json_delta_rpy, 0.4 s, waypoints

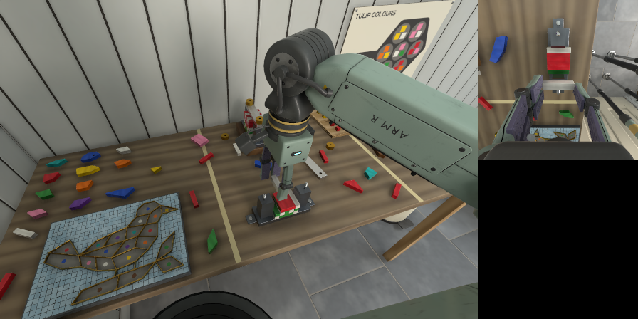R 487 -186 129, 1 0 -100, -100 0 -1, 49. Base. Camera 233 -24 486, 67 -21 -71, -30 -95 0

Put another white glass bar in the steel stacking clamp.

{"arm": {"position": {"x": 1.0, "y": -0.3, "z": -12.8}, "rotation": {"roll": 0.3, "pitch": 0.1, "yaw": 0.0}, "grip": 0.36}, "base": {"forward": -0.1, "left": -0.1, "turn_left": 0.0}}
